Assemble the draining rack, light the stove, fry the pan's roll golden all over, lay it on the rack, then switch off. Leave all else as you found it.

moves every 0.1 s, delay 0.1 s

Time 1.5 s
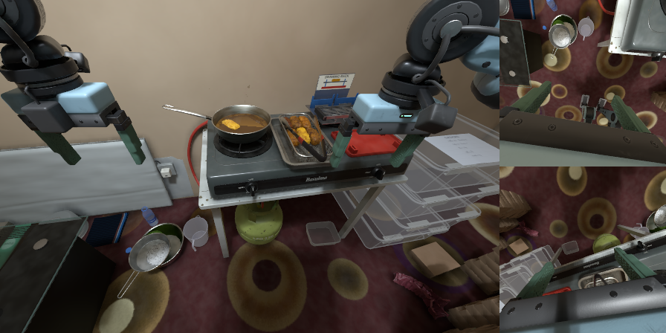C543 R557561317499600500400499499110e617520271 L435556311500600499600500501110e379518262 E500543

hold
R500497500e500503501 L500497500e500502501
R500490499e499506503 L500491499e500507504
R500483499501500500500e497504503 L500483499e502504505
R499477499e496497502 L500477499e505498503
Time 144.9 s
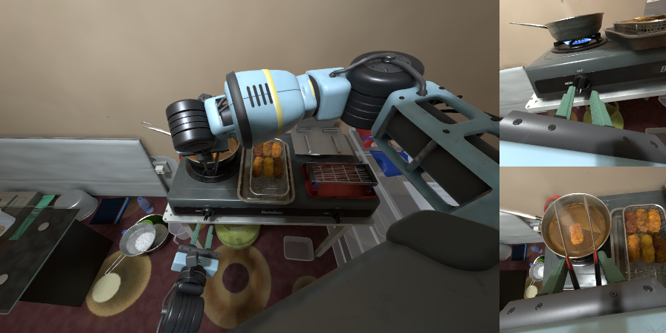C549 R472591345493581558599498515055e552536323 L466637308501521598592538491028e454623178 E476549

hold
hold
hold
hold
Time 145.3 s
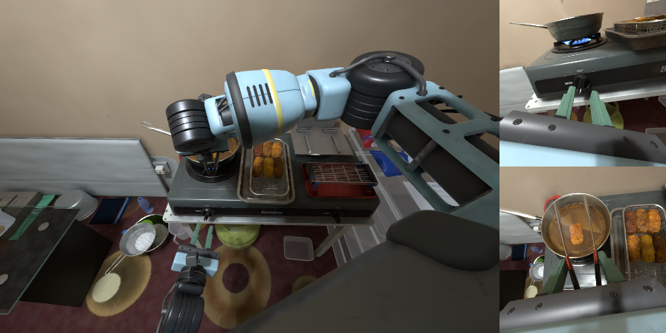C549 R472591345493581558599498515055e552536323 L466637308501521598592538491028e454623178 E476549

hold
hold
hold
hold
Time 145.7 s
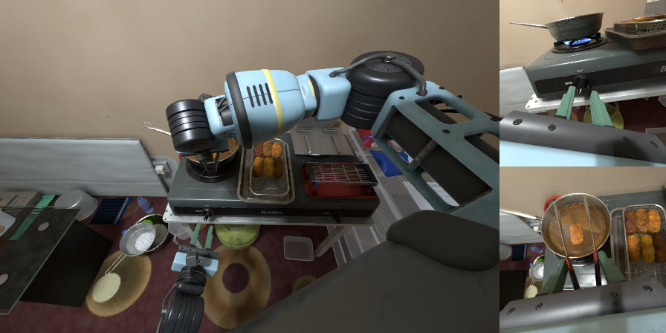C549 R472591345493581558599498515055e552536323 L466637308501521598592538491028e454623178 E476549

hold
hold
hold
hold
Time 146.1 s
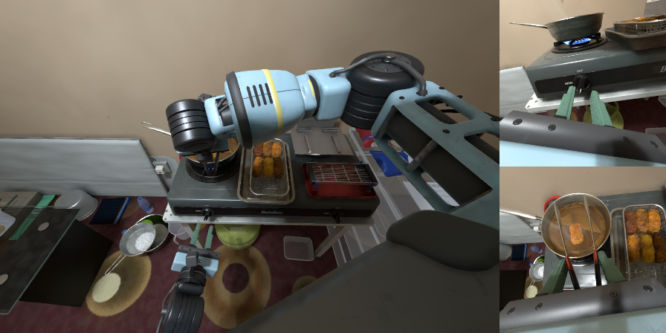C549 R472591345493581558599498515055e552536323 L466637308501521598592538491028e454623178 E476549

hold
hold
hold
hold
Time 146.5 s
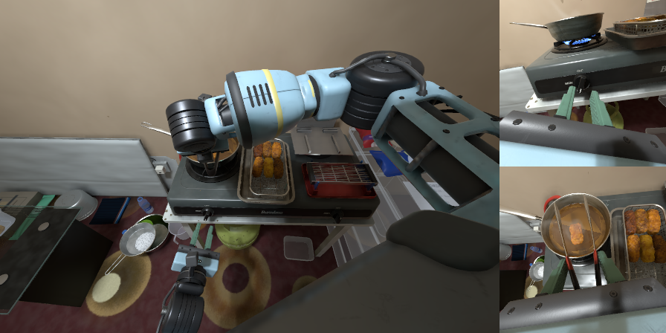C549 R472591345493581558599498515055e552536323 L466637308501521598592538491028e454623178 E476549

hold
hold
hold
hold
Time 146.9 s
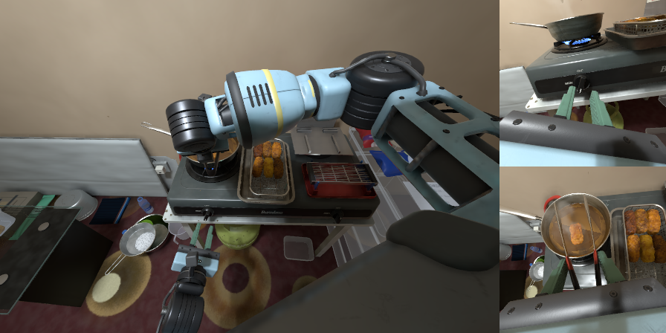C549 R472591345493581558599498515055e552536323 L466637308501521598592538491028e454623178 E476549

hold
hold
hold
hold
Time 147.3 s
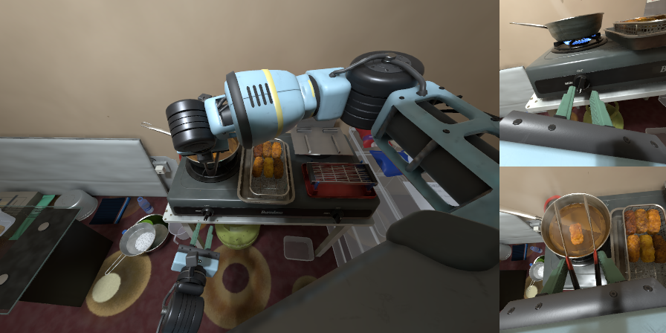C549 R472591345493581558599498515055e552536323 L466637308501521598592538491028e454623178 E476549

hold
hold
hold
hold
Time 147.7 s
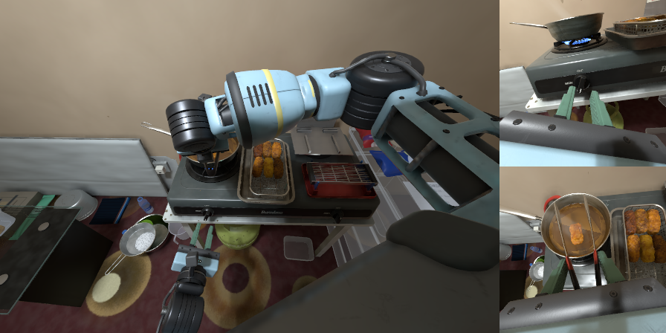C549 R472591345493581558599498515055e552536323 L466637308501521598592538491028e454623178 E476549

hold
hold
hold
hold
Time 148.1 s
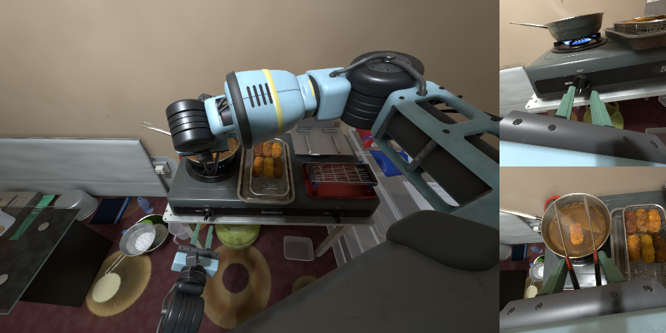C549 R472591345493581558599498515055e552536323 L466637308501521598592538491028e454623178 E476549

hold
hold
hold
hold
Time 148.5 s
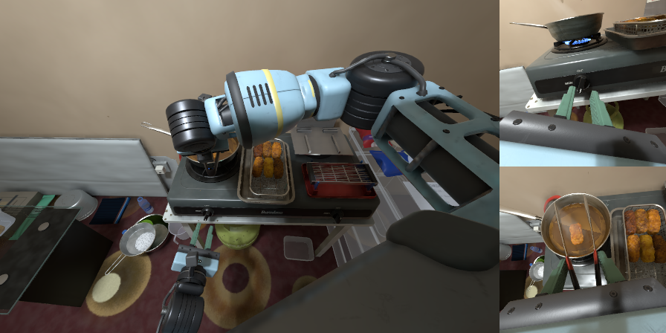C549 R472591345493581558599498515055e552536323 L466637308501521598592538491028e454623178 E476549

hold
hold
hold
hold
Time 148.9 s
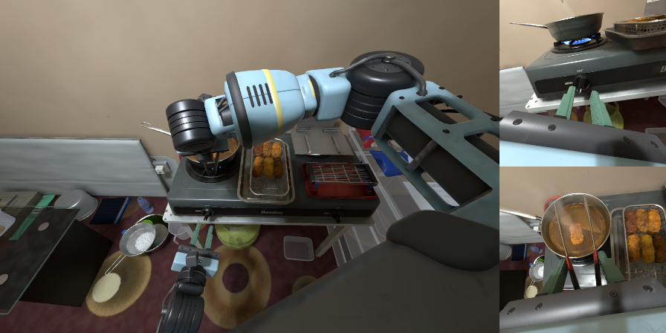C549 R472591345493581558599498515055e552536323 L466637308501521598592538491028e454623178 E476549

hold
hold
hold
hold
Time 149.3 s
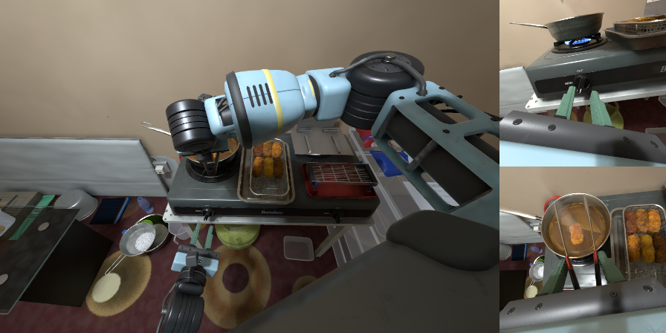C549 R472591345493581558599498515055e552536323 L466637308501521598592538491028e454623178 E476549

hold
hold
hold
hold
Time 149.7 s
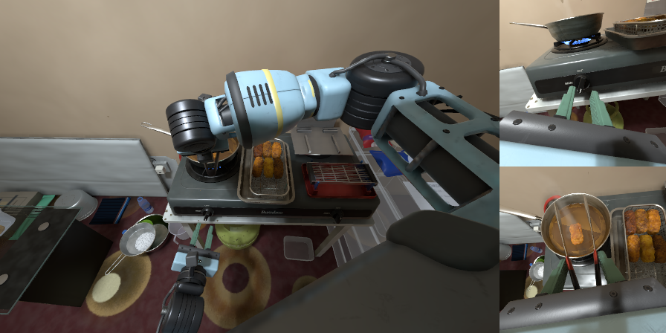C549 R472591345493581558599498515055e552536323 L466637308501521598592538491028e454623178 E476549

hold
hold
hold
hold
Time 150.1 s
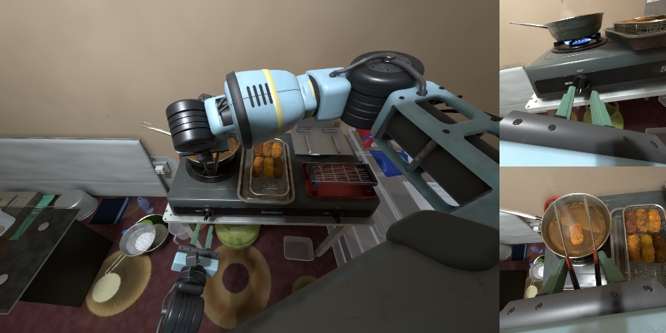C549 R472591345493581558599498515055e552536323 L466637308501521598592538491028e454623178 E476549

hold
hold
hold
hold
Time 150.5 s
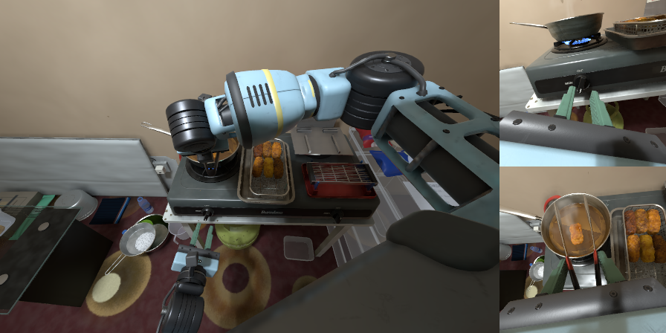C549 R472591345493581558599498515055e552536323 L466637308501521598592538491028e454623178 E476549

hold
hold
hold
hold
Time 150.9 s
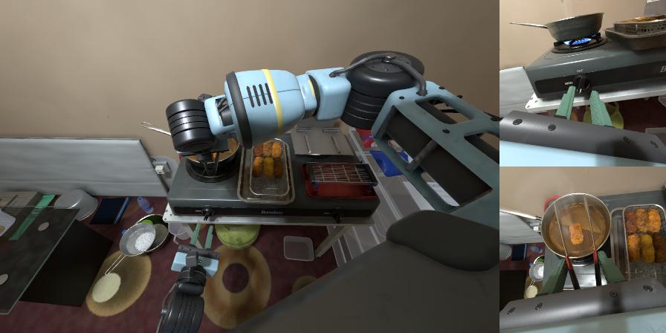C549 R472591345493581558599498515055e552536323 L466637308501521598592538491028e454623178 E476549

hold
hold
hold
hold
